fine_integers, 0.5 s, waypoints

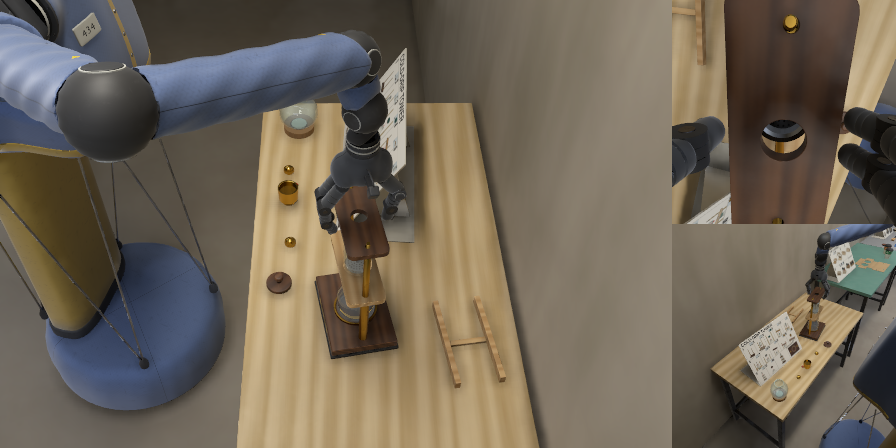R 751 -232 336, -1 0 -100, -91 -41 1, 89, tips 0 -57 177, 15 55 178, -15 55 178. Base. Camera 924 -1182 1421, -15 64 -75, 97 23 1
75093,-23241,33570,26336,-17113,-135,8881,0,-5672,17664,1517,5458,17810,-1517,5459,17833,0,0,0

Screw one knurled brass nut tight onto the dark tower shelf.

73061,-21450,36704,27113,-16663,828,7230,0,-4472,17664,1517,4258,17810,-1517,4260,17833,0,-18,-1
